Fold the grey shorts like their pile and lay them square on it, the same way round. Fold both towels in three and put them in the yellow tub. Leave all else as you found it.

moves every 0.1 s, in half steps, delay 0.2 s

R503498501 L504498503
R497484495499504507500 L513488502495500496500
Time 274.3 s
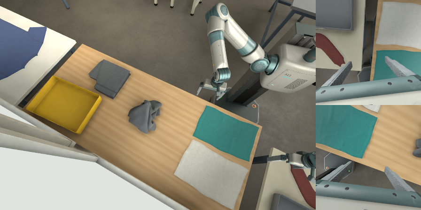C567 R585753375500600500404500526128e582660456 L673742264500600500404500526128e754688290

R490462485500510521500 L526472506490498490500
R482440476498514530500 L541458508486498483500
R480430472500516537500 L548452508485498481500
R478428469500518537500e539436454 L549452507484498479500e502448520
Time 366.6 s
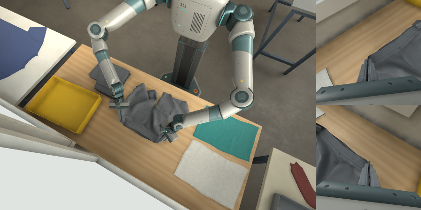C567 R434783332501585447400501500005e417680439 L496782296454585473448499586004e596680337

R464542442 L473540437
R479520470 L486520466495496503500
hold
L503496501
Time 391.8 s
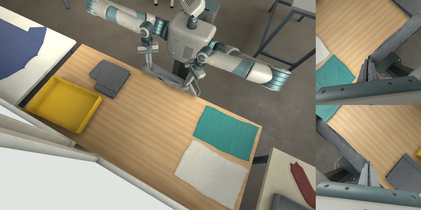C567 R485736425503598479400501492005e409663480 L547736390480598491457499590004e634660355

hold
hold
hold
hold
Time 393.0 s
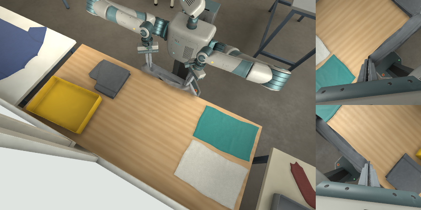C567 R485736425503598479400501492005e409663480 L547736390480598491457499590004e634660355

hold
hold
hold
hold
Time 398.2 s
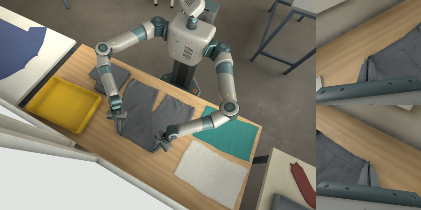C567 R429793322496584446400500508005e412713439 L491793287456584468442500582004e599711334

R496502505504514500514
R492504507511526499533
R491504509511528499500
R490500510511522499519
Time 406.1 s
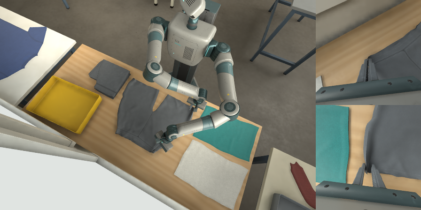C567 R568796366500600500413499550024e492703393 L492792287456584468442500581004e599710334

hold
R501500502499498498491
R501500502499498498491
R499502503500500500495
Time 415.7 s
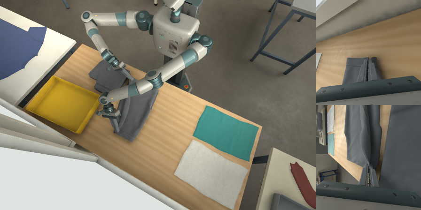C567 R449791430561571465438571535004e369728529 L427790322518577439411539524004e495720389

hold
hold
R504498500 L507498501
R506498499 L510498501
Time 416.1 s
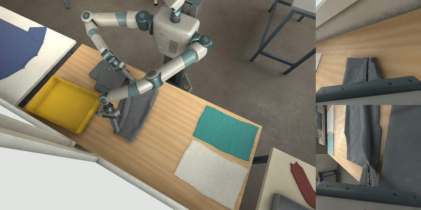C567 R448791430561571465438571535004e369728529 L427790322518577439411540524004e495720389

hold
hold
hold
hold
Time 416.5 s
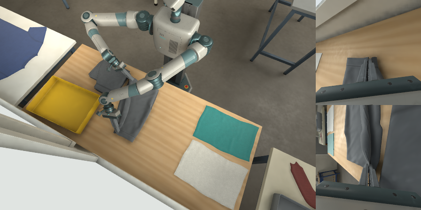C567 R449791430561571465438571535004e369728528 L427790322518577439411539524004e496719388

R497496499500500500522 L502500508500500500522
R495494498 L501500511
R494494497 L501502511
hold
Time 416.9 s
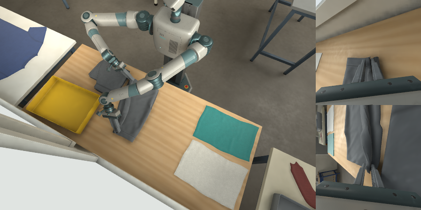C567 R448790430561571465439571535026e369728528 L427791323518577439411540524026e495720388

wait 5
L504496503
hold
L502496504
hold
hold
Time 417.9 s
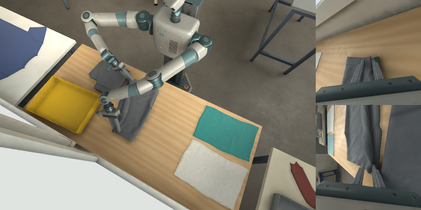C567 R448790430561571465438571535026e369728528 L427791323518577439411540524026e495720388

hold
hold
R483474511500500500506 L490474519501500502506
R463450520501500502500 L481450536
R450428516505500509500 L488426545507504505500
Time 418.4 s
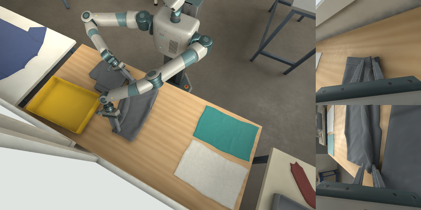C567 R448790430561571465438571535026e370728529 L427791324518577439411540524026e495719389

R451422506510498518500e496456497 L511416542513508507500
R454414491514498526500 L533410532519510510500e572402431
R453408485517498532505 L542404532523510513505
R454412475517500532500 L557410533526510513500
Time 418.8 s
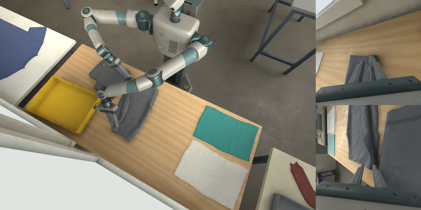C567 R438777432556577469433564538032e369721532 L426777331513581443411535529032e501707383

R460426465516500530505 L575426537528508510505
R467440452515500528500 L593444533529506507500
R471446443514500529505 L600454530531506506505
R472448440513500527500 L602454529531506506500e615464444
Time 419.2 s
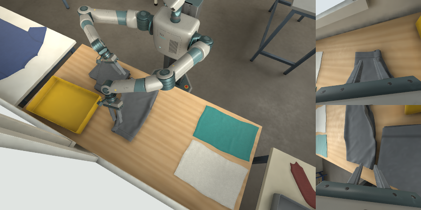C567 R431765428543587476424549543042e368713519 L435765336506588453411526538042e519693370

R473446442513500527505 L603454530530506504504
R472446445514500526500 L604452532530504504500
R472446445514500526500 L604456532530504504500
R478458455511500521500 L584464525525504504500
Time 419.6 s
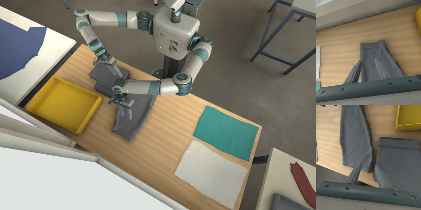C567 R425755417527595485417531547052e369704502 L454757341501595470412515545051e539687360

R487474473506500515500 L552478515
hold
hold
hold
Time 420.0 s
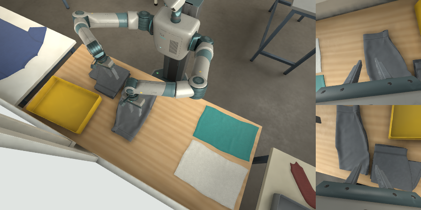C567 R422749411518598490415521548052e372699492 L464752344498598480413508548051e551686356

hold
hold
hold
L504500498
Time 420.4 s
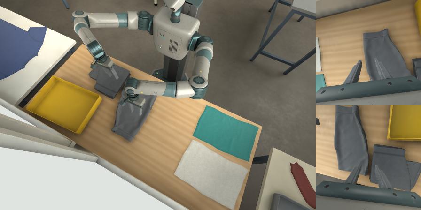C567 R422749411518598490415520548052e372699492 L464752344499598481413508548051e551686356

hold
hold
hold
R504500500500498500503 L505500502500502500503
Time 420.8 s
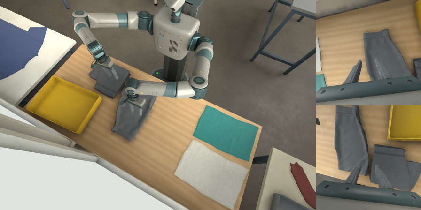C567 R422750411518598490415520548052e372699492 L464752344499598481413508548051e551686356

R509510495499484503500 L509510509502516499500
R512522489497470504504 L515522515503532496500
R515532482498458505500 L517530518504542495500e518518490
R516536480498454505503 L519532519504546495504
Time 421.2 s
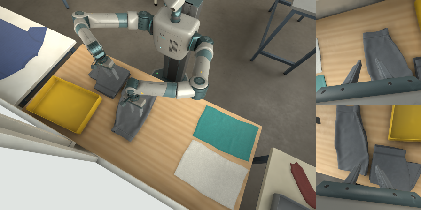C567 R422751410518598491411520541056e372700490 L465754345498598481417509555054e552687355

R517536481499454507500 L519532522504548495500
R515534482498454508500 L519532522504550495503
R515534482498454508500 L519532522504550495500
R516534480497454506504e511512462 L519532522504548495500
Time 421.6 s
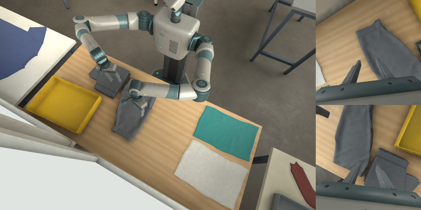C567 R425758406516599495402516512059e373703484 L468761348496599485439510578061e556690353

R515536481497454506500 L519532522504548495500
R515536481497454506500 L520534521504548495504
R515534481498452508500 L519532522504548495500
R515534481498452508505 L519534522506548494503
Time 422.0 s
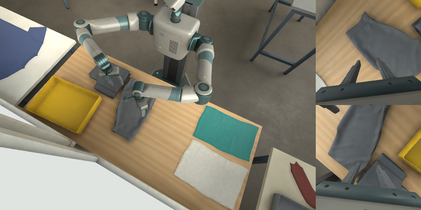C567 R427764403513599497402513488063e375705478 L471766351495599488461509592065e559695352

R516534480498454508500 L519532522506548494500e511522494
R515536481497454506500 L520532521504548495500
R515534481497454506500 L520532521504548495500
R515534481497454506505 L521534523504548495504
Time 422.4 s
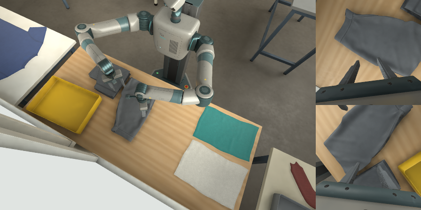C567 R429770399509600500408508461068e377708471 L474772354496600493489507599068e562698350

R515534481498454508500 L519532522504548495500
R514534479498454508500 L520532521504548495503
R515536481498454508500e518516465 L520532521504548495500
R515536481497454506504e519510467 L520532521504548495500
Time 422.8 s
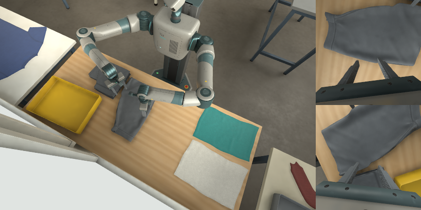C567 R431777395504600501425504434073e379712465 L478778358497600496521504598075e564703349

R515534481497454506500e517512468 L519532522504548495500e505522497
R513534482497456506500 L519534522504546495500e499518498
R510536485498468505500 L513536516503532496500e501522497
R506542494 L508540510502516499503e495526498
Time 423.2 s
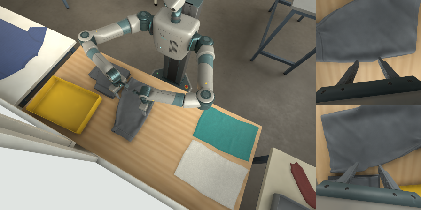C567 R433783392501600500443501418077e382714460 L481783361499600499545501589075e565706349

R502544499 L505544504
R501544502 L503544501
R501544502 L501544502500500500500
R503542501 L501542502
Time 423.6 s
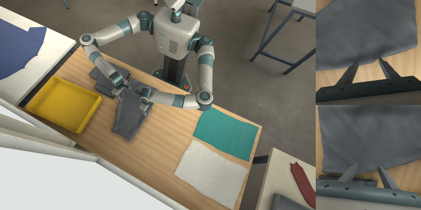C567 R433792391499600500449500414077e383718459 L482792362500600500551500586078e565711348

R503530501 L501530502500500500497
hold
hold
hold
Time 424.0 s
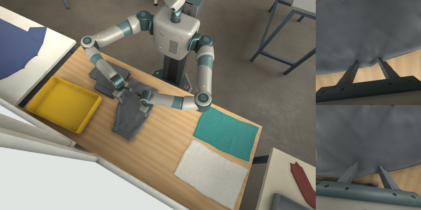C567 R434796391499600500449500414076e383721459 L481796362499600500552500586075e564714348

hold
hold
R501504502500500500490 L503504501500500500492
hold
hold
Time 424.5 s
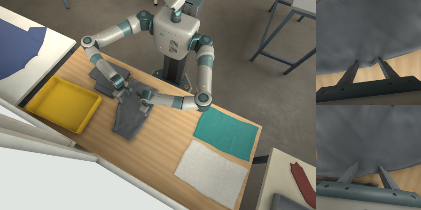C567 R434796391500600500449500414067e383721459 L481796362499600500552501586067e564714348

hold
R501506502500500500490 L503504501501500497490
hold
hold
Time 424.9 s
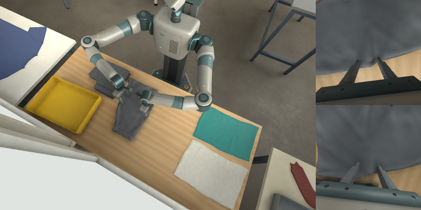C567 R434796391500600500449500414057e383721459 L481796362499600500552501586058e564714348

hold
R499506503500500500490 L503504501500498500490
hold
R500506504
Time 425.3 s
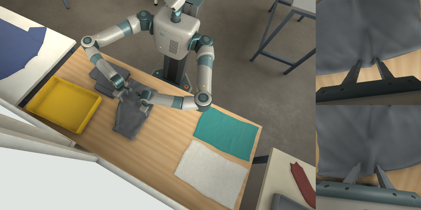C567 R434796391500600500449500414047e383721459 L481796362500600500552500586048e564714348

hold
R500506504500502500490 L503506501499500498490
hold
R501506502
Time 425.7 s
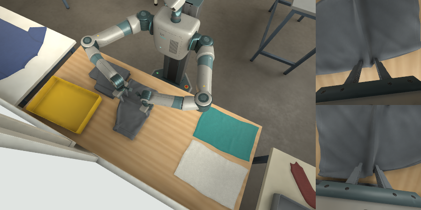C567 R434796391500600499449499414038e383721459 L481796362499600500551501586039e564714348

L504506503502500499500
hold
hold
hold
R499506503502500499490 L503506501499500498490
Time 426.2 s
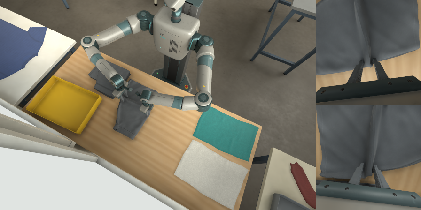C567 R434796391500600499448499414038e383721459 L481796362499600500552500586039e564714348

hold
hold
R499506503501500502500
R501506502501500502490 L504506503502500499490
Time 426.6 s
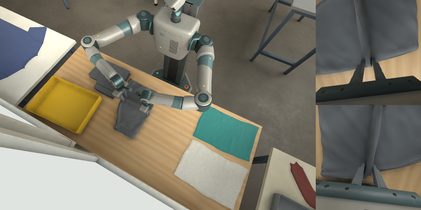C567 R434796391501600500449500414029e383721459 L481796362499600499552501586029e564714348

hold
R502504504500500500490 L504504503502500499490
hold
R500504504500500500493 L504504503500500500494
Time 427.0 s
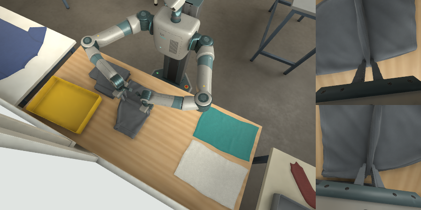C567 R434796391500600500449500414014e383721459 L481796362499600500552500586012e564714348

R500504504500500500493 L504504503500500500494
R499504503500500500494 L503504501499500498495
R501504502500500500494 L503504501501500497495
R499504503501500502495 L503504501501500497495
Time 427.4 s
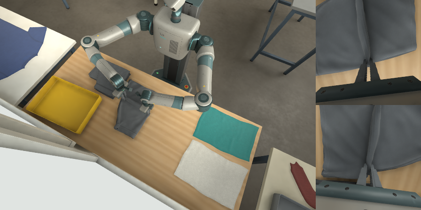C567 R434796391500600499449499414010e383721459 L481796362499600500552501586010e564714348

hold
hold
hold
R502504504502500499500
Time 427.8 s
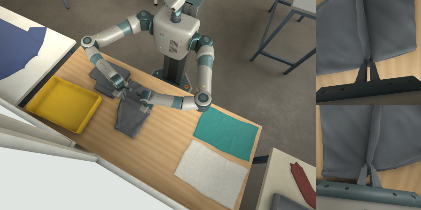C567 R434796391499600499449499414010e383721459 L481796362500600500552500586009e564714348

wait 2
R499504503
hold
R499500503 L504500503
R500482504 L504482503
R501460502 L504460503
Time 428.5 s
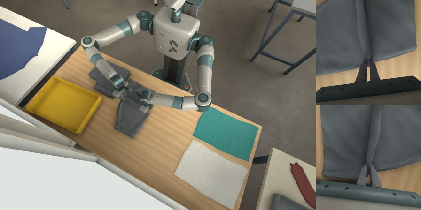C567 R434796391500600500449500414010e383721459 L481796362500600500552500586009e564714348

R501440502 L501440502
R502430504 L501428502e499460503
R502428504e502458499 L502428504e504458503
R501430502 L503430501e502460504
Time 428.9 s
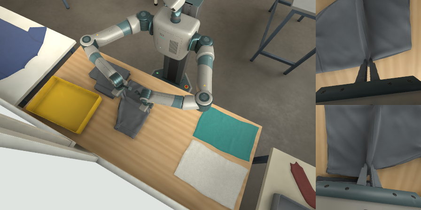C567 R434786391500600500449500414010e383717459 L481787362500600500552500586009e565710349

R500430500 L501432502e500460504
R501434502 L503434501e500466504
R501452502 L501452502
hold
